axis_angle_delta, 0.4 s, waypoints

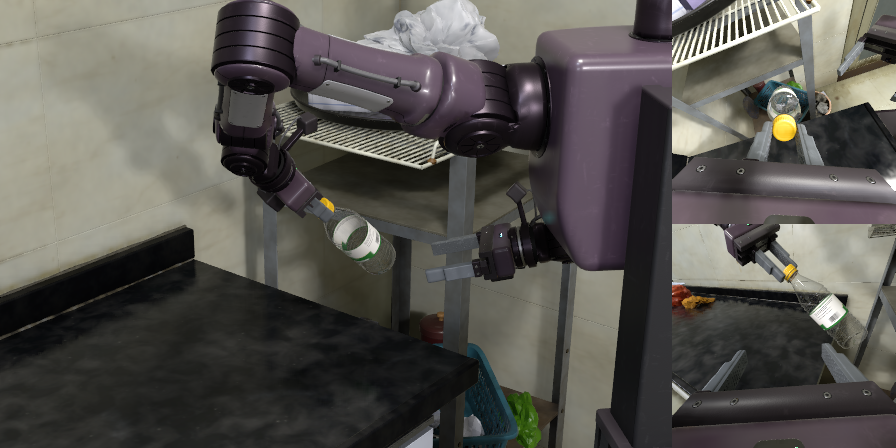R 335 218 162, 25 94 -25, 97 -26 0, 99. L 397 399 236, 53 -54 -65, -83 -46 -31, 30. Camera -1259 527 850, 93 -9 -36, -9 -100 0

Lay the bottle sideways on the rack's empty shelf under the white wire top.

right position: 0.0 0.0 0.0
left position: 0.7 1.1 -0.8; rotation: -0.93 -0.19 0.31 28.0; gripper: 0.0
